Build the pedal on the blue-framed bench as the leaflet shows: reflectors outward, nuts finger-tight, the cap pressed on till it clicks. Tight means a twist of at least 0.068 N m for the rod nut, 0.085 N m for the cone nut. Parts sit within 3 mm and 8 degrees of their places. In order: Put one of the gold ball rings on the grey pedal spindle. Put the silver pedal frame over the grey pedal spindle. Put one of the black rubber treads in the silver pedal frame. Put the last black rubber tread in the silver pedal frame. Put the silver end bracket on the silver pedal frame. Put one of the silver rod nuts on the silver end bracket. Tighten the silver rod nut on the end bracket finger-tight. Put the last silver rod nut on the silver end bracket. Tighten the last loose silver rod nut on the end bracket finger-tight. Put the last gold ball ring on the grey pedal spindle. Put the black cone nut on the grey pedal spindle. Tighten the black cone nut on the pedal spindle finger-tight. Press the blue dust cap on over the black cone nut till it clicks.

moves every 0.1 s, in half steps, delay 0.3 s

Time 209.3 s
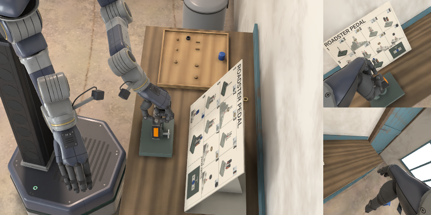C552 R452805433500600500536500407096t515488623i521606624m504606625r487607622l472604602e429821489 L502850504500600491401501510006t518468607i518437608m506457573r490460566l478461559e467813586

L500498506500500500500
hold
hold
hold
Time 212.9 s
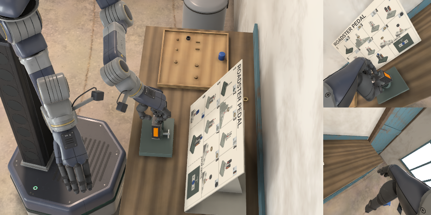C552 R452805433500600500536500407096t515488623i521606624m504606625r487607622l472604602e429821489 L499849506500600500400500505007t517468606i518436608m506456574r490460566l478461559e466812585

L489498487
L489498491i501505498
L498498494i501505498
L510498497
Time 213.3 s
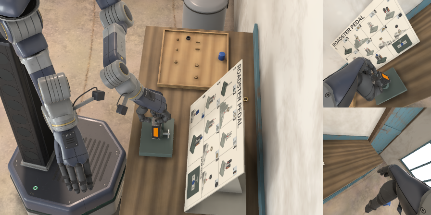C552 R453805433500600500536500407096t515488623i521606624m504606625r487607622l472604602e429821489 L498850502500600500400500505007t518468606i517435609m506457574r490460566l478461559e466811582

L524498501i500499500
L532500504
L525500509
L513498511i500499501
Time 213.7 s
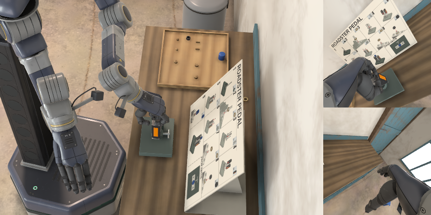C552 R452805433500600500536500407096t515488623i521606624m504606625r487607622l472604602e429821489 L499850501500600500400500505004t518468606i518440607m506457574r490460566l478461559e466809581

L503498514
L499500516
L501500520t498499501
L503502522t497499501
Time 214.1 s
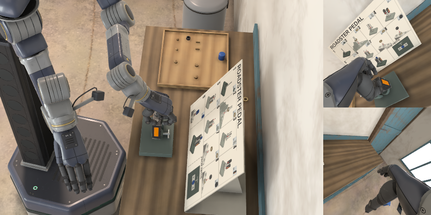C552 R452805433500600500536500407096t515488623i521606624m504606625r487607622l472604602e429821489 L504850502500600500400500505006t518468606i518439607m506457574r490460566l478461559e468809582

L507504522
L507504524t493499500
L501506526
L493506524t491498499
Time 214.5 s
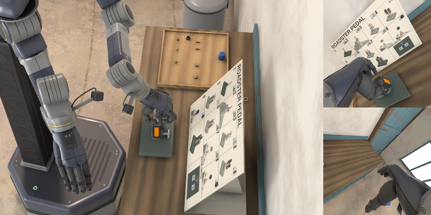C552 R452805432500600500536500407096t515488623i521606624m504606625r487607622l472604602e429821489 L503849503500600499400500506006t522469607i518438608m506457574r490460566l478461559e468811584

L481502513t493496498
L468498500t500499499
L468502494t502500500
L477504491t503501500
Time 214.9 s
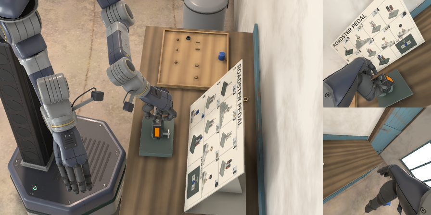C552 R452805433500600500536500407096t515488623i521606624m504606625r487607622l472604602e429821489 L503850507500600500400500505006t516469607i518438608m506457574r490460566l478461559e467812586

L490502493
L495500490i500502499
L495500486
L491500484i500504499
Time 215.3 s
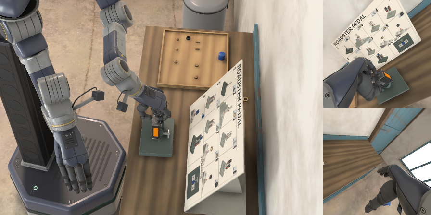C552 R452805433500600500536500407096t515488623i521606624m504606625r487607622l472604602e429821489 L499850506500600500400500505006t516468606i518437608m506457574r490460566l478461559e466813585

L487498487
L487498491i500505498
L496498494
L508498498
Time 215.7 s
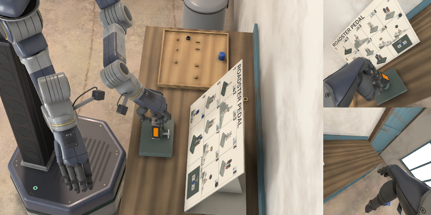C552 R453805433500600500536500407096t515488623i521606624m504606625r487607622l472604602e429821489 L499850503500600500400500505007t517468606i517436609m506457574r490460566l478461559e466811582

L524500501i500499500
L534502504i500498501
L525500509
L511498511
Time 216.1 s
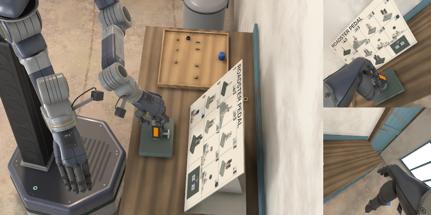C552 R452805433500600500536500407096t515488623i521606624m504606625r487607622l472604602e429821489 L498850501500600500400500505005t517468606i518440607m506457574r490460566l478461559e466810581

L503498514
L499498516
L501500520t498499500
L505502522
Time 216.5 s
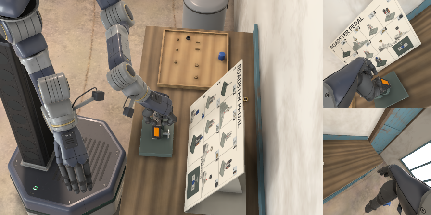C552 R452805433500600500536500407096t515488623i521606624m504606625r487607622l472604602e429821489 L504850502500600500400500505006t518469607i518438608m506457574r490460566l478461559e467810582

L507500520
L509502518t497497499
L503502514
L492502506t499496498
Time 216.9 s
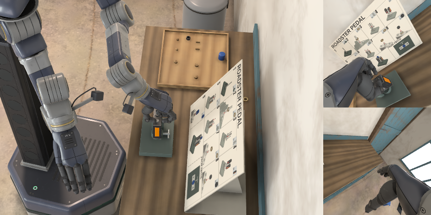C552 R452805433500600500536500407096t515488623i521606624m504606625r487607622l472604602e429821489 L503850505500600500400500506007t519470608i518438608m506457574r490460566l478461559e467812585

L484498493t501499499
L479496483t501501500
L485496487
hold
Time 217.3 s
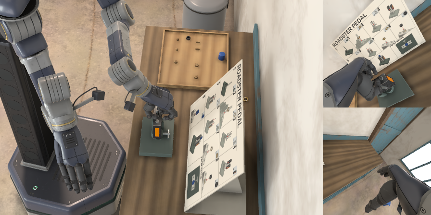C552 R453805433500600500536500407096t515488623i521606624m504606625r487607622l472604602e429821489 L504850507500600500400500505004t516467606i518438608m506457574r490460566l478461559e467812586

hold
hold
hold
L491498513
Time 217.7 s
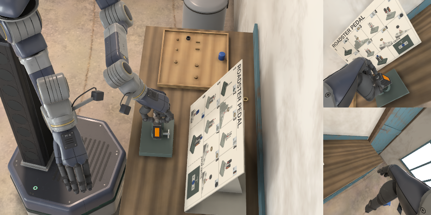C552 R452805433500600500536500407096t515488623i521606624m504606625r487607622l472604602e429821489 L501850504500600500400500505005t517468606i518438608m506457574r490460566l478461559e466811583

L483498521
L485498513
L490500501
L494502494e506492492
